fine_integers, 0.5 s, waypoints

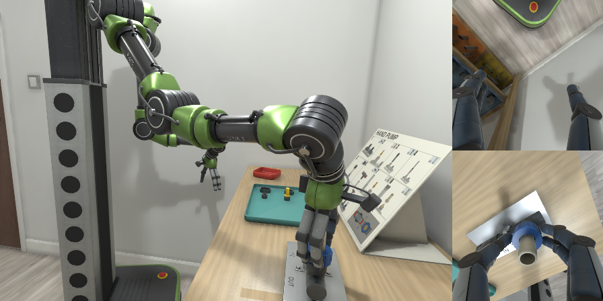R 529 -636 844, -1 -1 -100, -73 -68 2, 45, tips 0 -33 145, 12 29 146, -12 30 146. L 379 251 688, 0 0 -100, -50 87 0, 126, tips 0 75 145, 12 -74 147, -12 -74 147. Camera 306 -1046 1103, 12 98 -18, 99 -11 3
52877,-63565,84392,28680,-12493,-126,4501,0,-3267,14473,1152,2937,14617,-1151,2953,14607,37901,25131,68811,8078,-30316,-25,12610,0,7518,14543,1152,-7409,14653,-1152,-7408,14653

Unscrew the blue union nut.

52771,-63303,84384,16053,-26979,1,4408,0,-3377,14575,1152,2662,14717,-1151,2662,14707,37913,25124,68797,8074,-30319,-18,12610,0,7519,14543,1151,-7410,14652,-1151,-7410,14652
